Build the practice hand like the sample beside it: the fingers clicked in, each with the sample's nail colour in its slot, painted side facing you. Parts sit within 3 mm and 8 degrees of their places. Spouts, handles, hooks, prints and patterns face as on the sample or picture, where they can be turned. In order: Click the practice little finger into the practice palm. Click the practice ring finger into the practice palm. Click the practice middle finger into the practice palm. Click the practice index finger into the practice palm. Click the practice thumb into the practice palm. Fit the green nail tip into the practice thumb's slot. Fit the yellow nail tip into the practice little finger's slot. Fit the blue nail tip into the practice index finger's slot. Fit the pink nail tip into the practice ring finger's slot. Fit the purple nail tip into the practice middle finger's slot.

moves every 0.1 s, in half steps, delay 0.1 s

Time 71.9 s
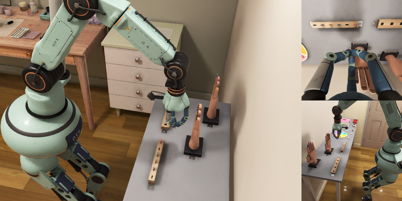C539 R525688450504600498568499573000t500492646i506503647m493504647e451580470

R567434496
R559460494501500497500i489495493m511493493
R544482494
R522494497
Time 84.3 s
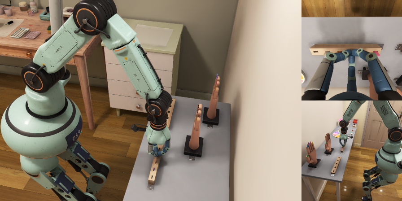C539 R507721439500600500567500574000t500492646i507503646m493504647e459588461

R501472502
R506462506499500498500
R515452512
R529438519
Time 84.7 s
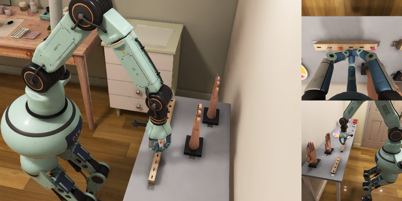C539 R508714440501600500567500574000t500492646i507504646m493504647e456585462

R543424529499500498500
R552420535
R553420536501502497500
R556418537499502496500
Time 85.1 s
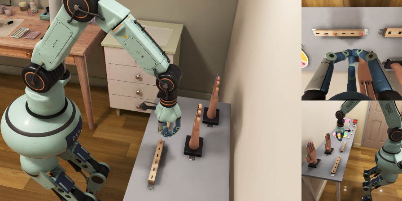C539 R518697447502600499568500574000t500492646i507504646m493504647e452581467

R556420537
R559420537501500497500
R562424538499502496500
R564438541
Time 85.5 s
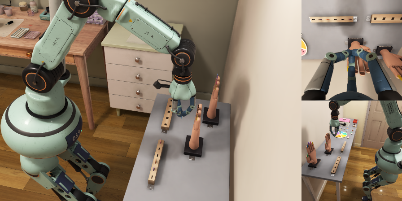C539 R531679455505600498568498573000t500492646i507504646m493504647e450579472

R567452542501500497500
R556474533501500497500
R540490524
R522496514
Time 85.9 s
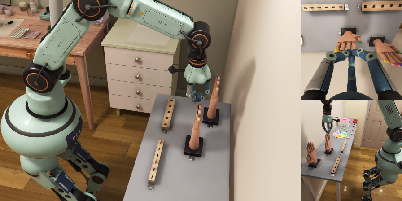C539 R544670463506600498569498573000t500492646i507504646m493504647e456583474

hold
hold
hold
R499510498
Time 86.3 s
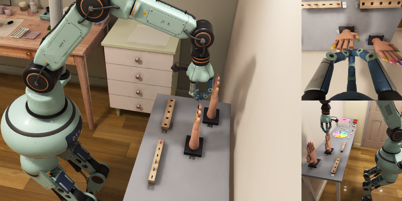C539 R546670464507600498569497573000t500492646i507504646m493504647e458584475

R501516497
R503516498
R503514498
R502510499
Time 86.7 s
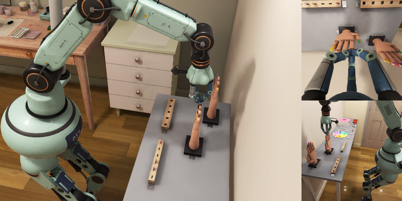C539 R546673464507600498569497573000t500492646i507504646m493504647e459585475

R500510500
R500508500
R502508499
R500508500
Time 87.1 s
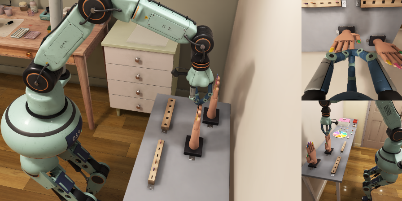C539 R546675464507600498569497573000t500492646i507504646m493504647e459585475

R500510500
R500508500m511492493
hold
R500504500500500500500
hold
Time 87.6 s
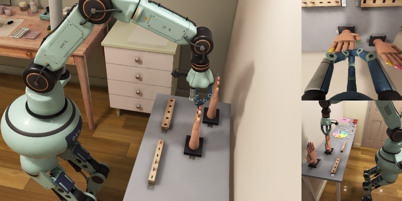C539 R546676464507600498569497573000t500492646i507504646m493504646e460586475

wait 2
R500502500t500506497i492497495m508494495
Rt500502499i497499498m503498498
Rt500499500i501501500m499501500
Rt500497500i503502500m497502500
Rt500495500i504503500m496502500
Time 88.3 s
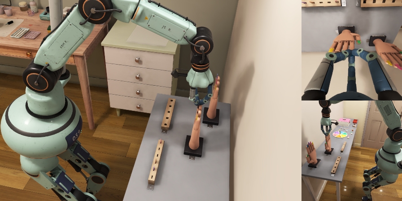C539 R546676464507600498569497573002t500492646i508504646m492504646e459585475

Rt500493500i505503500m495503500
Rt500492501m494503501
Rt500492502m495503501
R499500498t500492502i501501500m498501500
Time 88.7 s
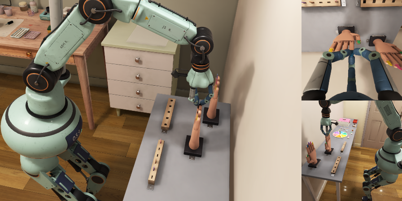C539 R546676464507600498569497573011t500489645i512507646m488507646e460586475

R501490497501500504500t500496502m501500500
R502480499503500508500t500502500
R501478502503500508500
R501478502503500508500
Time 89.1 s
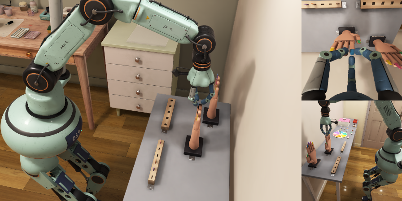C539 R546674464504600499569498573017t500482647i513508646m486508647e461586474

hold
R500496500
hold
R500500500t500505500i496498500m504498500
hold
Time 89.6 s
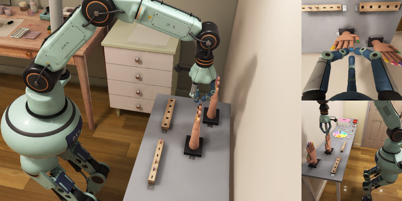C539 R546671464500600500569500573015t500485647i513508646m487508647e462587474

Rt500505500i496498500m504497500
Rt500505500i496498500m505497500
Rt500505500i496498500m505497500
Rt500505500i496498500m505497500
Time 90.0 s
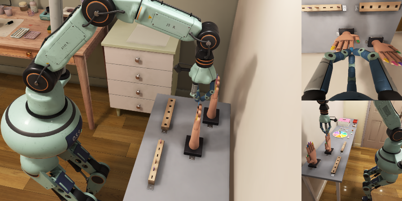C539 R546671464500600500569500573005t500490647i509506646m491505647e462587474

R500506500t500504500i496497500
R502514499t500503499i497498499m504497498
R502520499t500506497i494496497m507496496
R504522499m507496496
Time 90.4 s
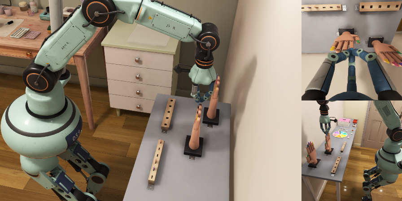C539 R546673464500600500569500573000t500493648i507504648m493504648e462588474

R504518499t500507497i492496496m509494495
Rt500506497
R504514499
hold
hold
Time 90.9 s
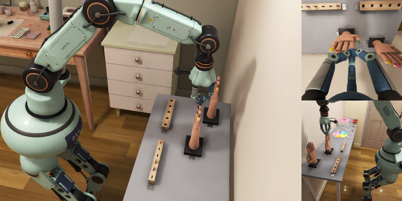C539 R547674464501600500569500573000t500495647i506503647m495503647e463589474

R503496501
R498478501t500505498i494498497m506496497
R480468506t500501500i499499499m502499499
R455470511t500494500i505503500m495503500
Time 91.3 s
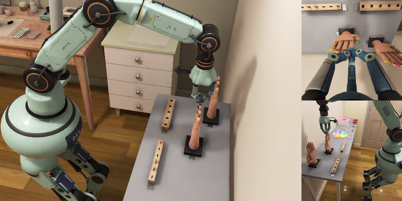C539 R547672464500600500569500573000t500495647i505503647m495503647e462588474

R435502507t500488500i509505500m490506499
R429538502m491505499
R434566491t500493500
R444576485498498501500
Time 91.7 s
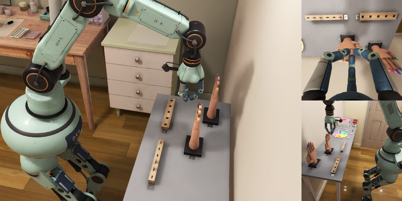C539 R534673465501600500569500573013t500485647i512507647m488507647e452580475

R452582482
R453584481
R452586479
R456584481501498502500
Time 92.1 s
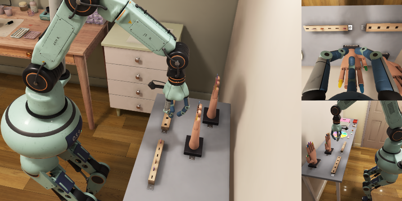C539 R522691461501600499568500573019t500483647i515509647m485509647e451579473

R458584480
R462578482
R473560489
R487540495
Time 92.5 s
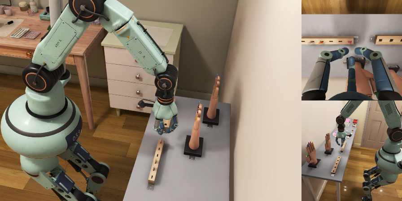C539 R513709457500600500567500574019t500483647i515509647m485509647e455582470

R494520499
R497506499
hold
hold
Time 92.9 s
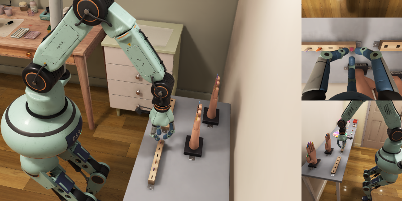C539 R511715456500600500567500574019t500483647i515509647m485509647e457584469

R502508499
R503518501
R501520502
R500520500
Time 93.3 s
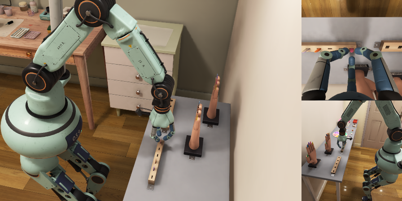C539 R511717456500600500567500574019t500483647i515509647m485509647e458585469

R500518500
R500516500
R500510500
hold
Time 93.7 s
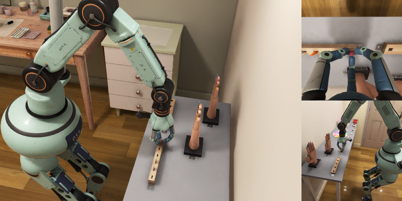C539 R511721456500600500567500574019t500483647i515509647m485509647e461587468

hold
Rt500506500i495497500m505497500
hold
Ri495497500
Rt500506500i494497500m505497500
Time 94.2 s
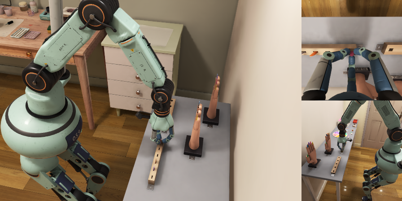C539 R511721456500600500567500574010t500488647i511507647m489507647e461588468

Rt500505500i494497500m505497500
Rt500505500i494497500m505497500
Rt500501499i497498498m502499498
Rt500504497i494496495m506496496
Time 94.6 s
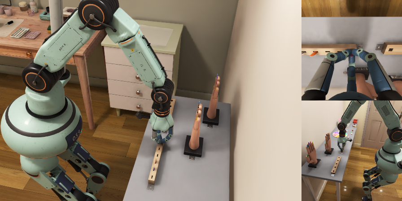C539 R511721456500600500567500574002t500492648i507504648m492505648e461588468

Rt500508495i490494492m510494493
Rt500510495i488493493m512493493
Ri489494493
Rt500508496
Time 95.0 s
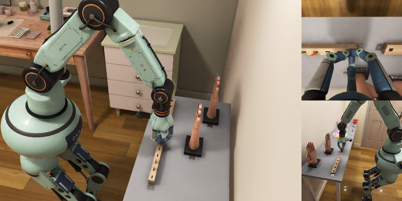C539 R511721456500600500567500574000t500493646i506504647m492504647e461588468

hold
hold
R500488500
R500474500
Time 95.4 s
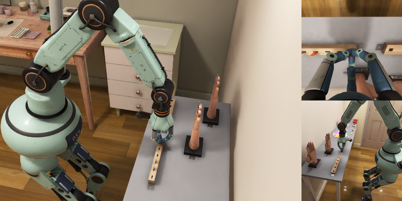C539 R511720456500600500567500574000t500493646i506504646m492504647e461588468

R503466501499500498500
R510458501
R522444500
R535428498501500497500
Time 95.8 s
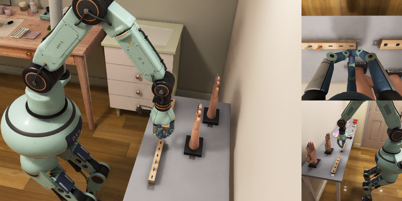C539 R513712456501600499567500574000t500493646i506504646m492504647e457584470

R542418498499500496500
R543418500
R548416499499502498500
R547418498501502497500
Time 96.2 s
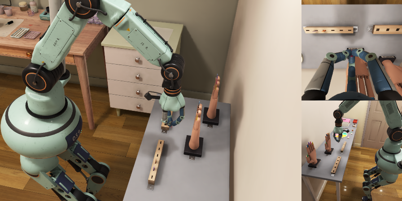C539 R522694456503600499568499574000t500493646i506504646m492504647e452580471

R548418496499502496500
R551422497
R555432496499500498500
R559442491499500496500
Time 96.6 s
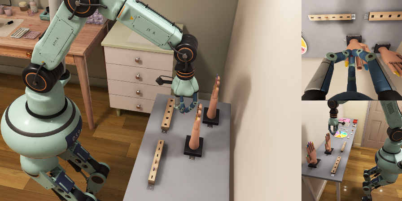C539 R533676456505600498569498573000t500493646i506504646m492504647e451579472

R549466491
R536486493
R521496495
hold
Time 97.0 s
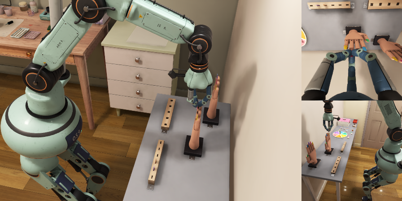C539 R543669454507600498569497573000t500493646i506504646m492504647e456583471

hold
hold
R500508500
R500516500
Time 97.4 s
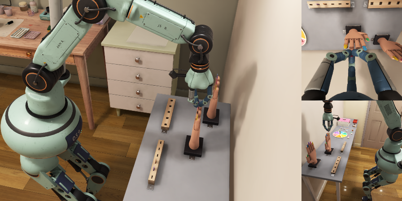C539 R543670454507600498569497573000t500493646i506504646m492504647e456584471

R502518499
R502514499
R502510499
R502508499
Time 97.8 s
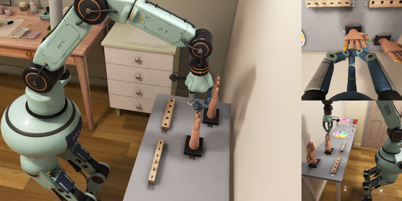C539 R544673454507600498569497573000t500493646i506504646m492504647e457584471

R502508499i490495494m512493493
R500508500
R500508500
R500510500
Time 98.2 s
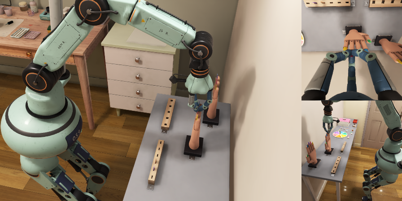C539 R544675454507600498569497573000t500493646i506504646m492504647e458585471

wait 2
R500504500
Rt500506497i492496496m508495495
R500502500t500502499i497499499m503498499
Rt500499500i501501500m499501500
